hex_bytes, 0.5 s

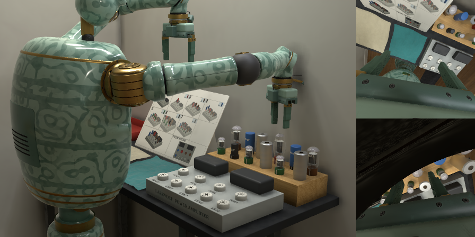R 340 410 1613, 0 100 0, 41 0 -91, 56. L 1 210 1749, 1 100 0, 72 0 -69, 110. Base. Camera 624, 0 24 97, 100 0 0

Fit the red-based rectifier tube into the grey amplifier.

82B7FF85F7FA80181E7E1800800800800800800000800800800
